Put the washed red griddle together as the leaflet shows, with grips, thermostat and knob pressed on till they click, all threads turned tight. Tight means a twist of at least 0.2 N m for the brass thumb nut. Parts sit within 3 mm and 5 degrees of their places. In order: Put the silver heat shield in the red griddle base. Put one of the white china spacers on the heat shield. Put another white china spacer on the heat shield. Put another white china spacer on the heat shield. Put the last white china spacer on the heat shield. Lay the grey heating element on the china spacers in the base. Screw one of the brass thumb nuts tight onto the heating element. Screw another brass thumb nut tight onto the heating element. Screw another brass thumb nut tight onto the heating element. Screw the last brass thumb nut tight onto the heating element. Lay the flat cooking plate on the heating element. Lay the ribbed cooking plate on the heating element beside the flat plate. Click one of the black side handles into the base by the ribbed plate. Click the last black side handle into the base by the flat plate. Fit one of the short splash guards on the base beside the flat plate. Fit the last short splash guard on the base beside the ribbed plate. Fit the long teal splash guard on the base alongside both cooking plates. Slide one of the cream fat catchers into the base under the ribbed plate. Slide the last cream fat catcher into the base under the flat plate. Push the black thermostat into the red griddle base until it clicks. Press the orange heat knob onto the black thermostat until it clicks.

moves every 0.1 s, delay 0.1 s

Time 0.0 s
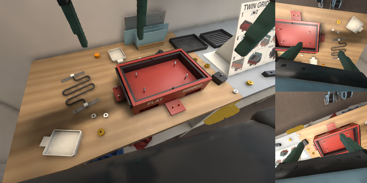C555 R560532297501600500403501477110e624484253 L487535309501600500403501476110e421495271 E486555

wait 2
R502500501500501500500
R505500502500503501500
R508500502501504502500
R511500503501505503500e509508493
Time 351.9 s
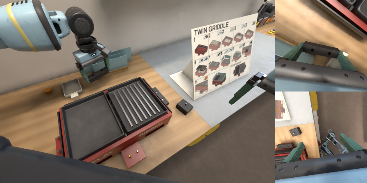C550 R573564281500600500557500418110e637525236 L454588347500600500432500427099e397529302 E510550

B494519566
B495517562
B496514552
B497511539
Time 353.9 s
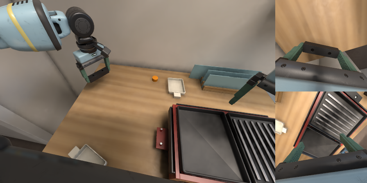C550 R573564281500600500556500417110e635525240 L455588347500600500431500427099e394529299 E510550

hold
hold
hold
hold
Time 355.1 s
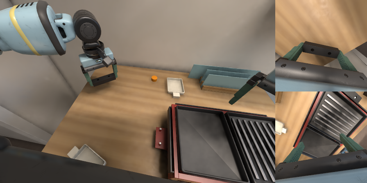C550 R573564281500600500557500418110e635525240 L464587338500600500410500456099e396529301 E510550

L516500483500518500500e507496503
L517499483500518500500
L517499484500518500500
L516500484500518500500
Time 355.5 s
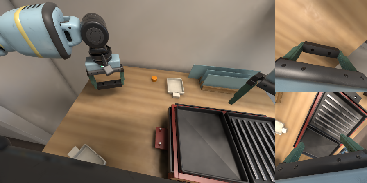C550 R573564281500600500557500418110e635525240 L471588330500600500402500482099e399528302 E510550

L516500483500518500500
L516500483500518500500
L516500484499518500500
L517500484499518500500e512496504
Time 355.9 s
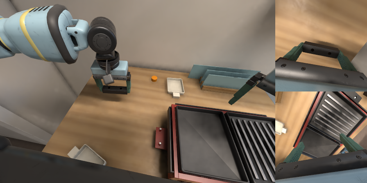C550 R573564281500600500557500418110e635526240 L478588323500600500400500510099e403529304 E510550

L516500483500518500500
L516499483500518500500
L516499483500518500500
L516500484500518500500
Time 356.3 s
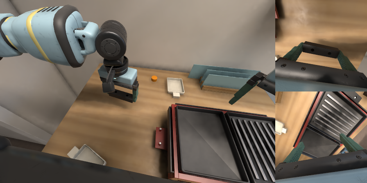C550 R573564281500600500557500418110e635525240 L484587317500600500406500534099e409527306 E510550

L516500484500518500500
L517499483500519500500
L517499483500518500500
L516500484499518500500
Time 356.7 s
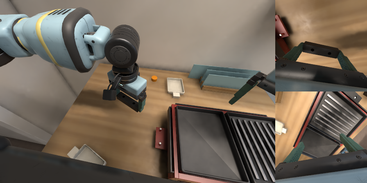C550 R573564281500600500557500418110e635525240 L493587308500600501421500562099e415528308 E510550

L516500484499518500500e517498503
L516500483500518500500e518497503
L516500483500518500500e519498501
L516500483500518500500
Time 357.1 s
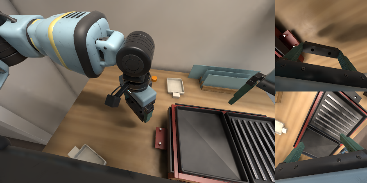C550 R573564281500600500557500418110e635525240 L500587301500600500441500581099e423527310 E510550

L516499484500518500500
L517499484500518500500
L516500484500518500500
L516500483500518500500
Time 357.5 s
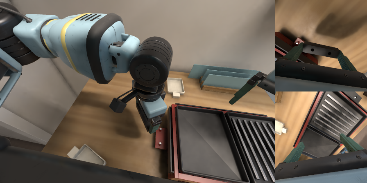C550 R573564281500600500557500418110e635525240 L507587294500600500466500594099e432527311 E510550

L517500483500518500500
L517500484500518500500
L516500484500518500500
L514500485500517500500e519498498
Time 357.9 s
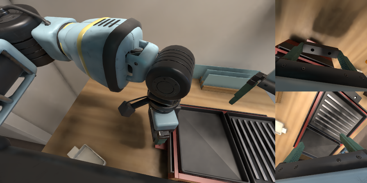C550 R573564281500600500557500418110e635525240 L515587287500600500493499600099e441528311 E510550

L511499488500513500500
L508499491499509500500
L506500494499506500500
L504500497500504500500
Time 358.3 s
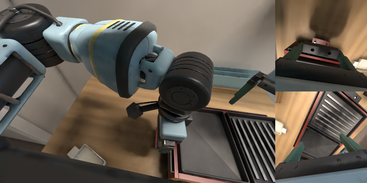C550 R573564281500600500557500418110e635525240 L519586282500600500512500599099e448527310 E510550

hold
L500500499
hold
L500500500
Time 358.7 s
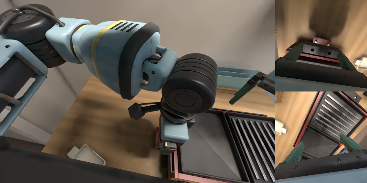C550 R573564281500600500557500418110e635525240 L520587281500600500514500599099e449528310 E510550

L500501500
L500508501
L500515502
L500517502500501499500
L499515501
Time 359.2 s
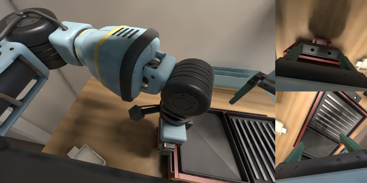C550 R573564281500600500557500418110e635525240 L520590281500600500514500599099e449530310 E510550

L499511501
L500508500
L500508500
L500507500
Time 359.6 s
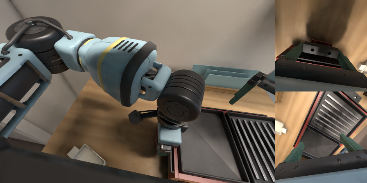C550 R573564281500600500557500418110e635525240 L520595282500600500515500599099e449533311 E510550

L500504500
L500501500
hold
hold
L500504500
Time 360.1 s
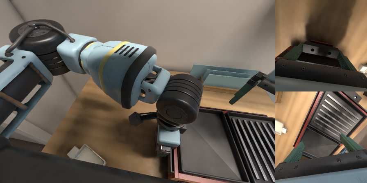C550 R573564281500600500557500418110e635525240 L520597282500600500515500599099e449534311 E510550

L500509500
L500510500
L500508500
L500511500
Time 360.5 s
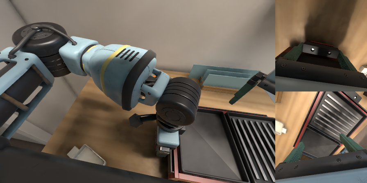C550 R573564281500600500557500418110e635525240 L520599282501600500515500599099e449536311 E510550

L500513500e501502500
Le501502500
hold
hold
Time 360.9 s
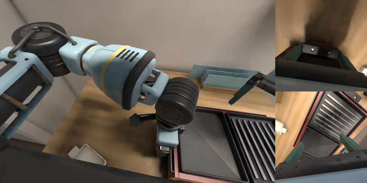C550 R573564281500600500557500418110e636526240 L520600282501600500515500599099e449535311 E510550

hold
L500508500
L500503500
L500501500
L500499500
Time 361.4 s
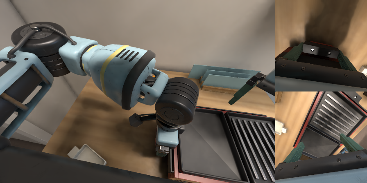C550 R573564281500600500557500418110e635526240 L520600282501600499515500599099e449535311 E510550

hold
hold
R499507511500504502460 L500499500501500501511
R498515523499509503460 L500497500
R501520531499513504460 L500486500
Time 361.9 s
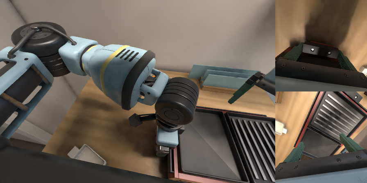C550 R573564282500600500556501417110e635526240 L520600282501600499515500599099e449535311 E510550

R505521536499515506460 L500475502
R511521538499516506460 L497469507500500500500
R517519539499516505462e497508506 L495470515
R522515541499516505500 L495478529
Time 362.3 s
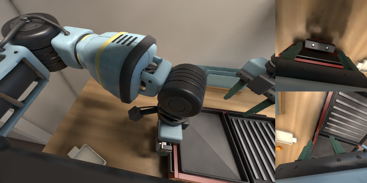C550 R574573296492600499538502407053e634531245 L520592283500600500515500599110e447530310 E510550

R525511541500515506500 L496486541
R527508540500514505500 L497491546e488497501
R528506541500514504500 L500494547e494497501
R527504541500513504500 L502496547
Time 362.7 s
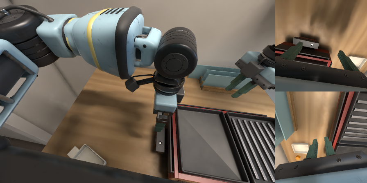C550 R586579315483599500512502401022e632534249 L517583299500600500515500599110e441528311 E510550

R526502542500512505500e487501521 L503498548501500501500
R525501542499512504500e484500521 L505501546
R522501539500511504500e482500524 L507504541
R517501531500509503500e483500521 L507504531
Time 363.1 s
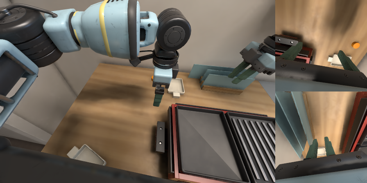C550 R598581333477597502493501400022e626535258 L518582320499600500515500599110e443528311 E510550

R512500522500506502500e486499515 L506504521
R506499511501503501500 L504502511
hold
hold
